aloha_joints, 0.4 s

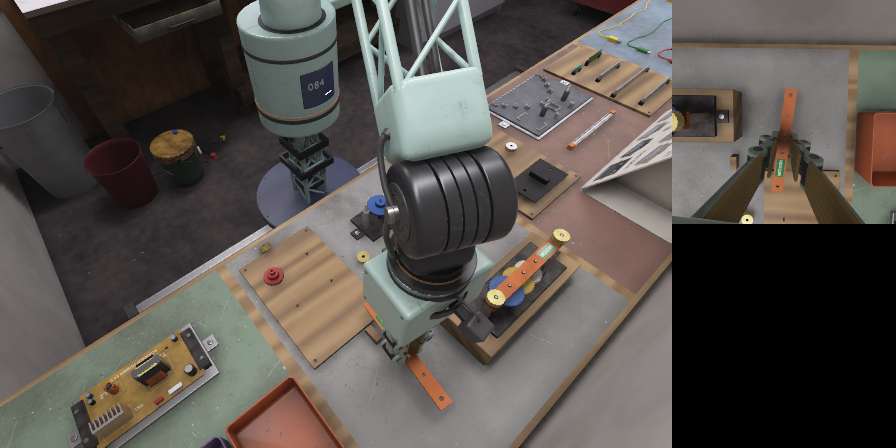R joints 25 55 75 0 49 -18, 893 -404 62, 1 0 -100, -13 -99 0, 21. Torso joints 167. Camera 1000 -601 648, -49 36 -79, 63 77 -4
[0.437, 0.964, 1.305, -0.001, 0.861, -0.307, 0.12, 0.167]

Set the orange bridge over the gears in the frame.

[0.405, 0.833, 1.561, 0.002, 0.749, 0.084, 0.07, 0.167]
